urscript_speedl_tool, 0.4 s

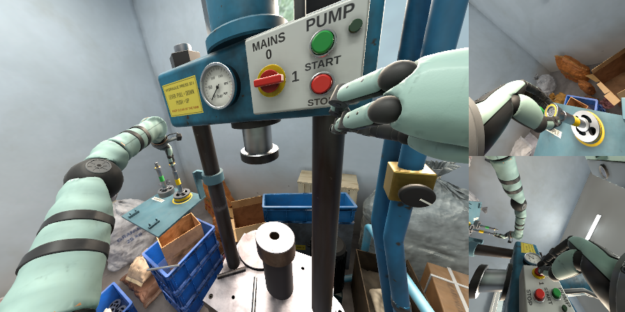R 100 38 149, -5 23 97, -85 -52 7, 0, tips 11 35 104, 18 42 105, 4 42 105. L -324 224 657, 0 100 -1, 35 -1 -94, 24, tips 13 -21 104, 17 -58 106, 4 -58 105. Base. Head 43 10. Camera 1311, -6 34 94, 99 16 0

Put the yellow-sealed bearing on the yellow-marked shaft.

speedl(in_tool([0.000, 0.000, 0.000, 0.00, 0.00, 0.00]), a=5) # right
rq_move(255) # right
set_thumb([0.000, 0.000, 0.000]) # right
set_index([0.000, 0.000, 0.000]) # right
set_middle([0.000, 0.000, 0.000]) # right
speedl(in_tool([0.002, 0.001, 0.063, 0.00, 0.00, 0.00]), a=5) # left
rq_move(226) # left
set_thumb([0.000, 0.000, 0.000]) # left
set_index([0.000, 0.000, 0.000]) # left
set_middle([0.000, 0.000, 0.000]) # left
set_base([0.000, 0.000, 0.000])
set_head([0.00, 0.00])
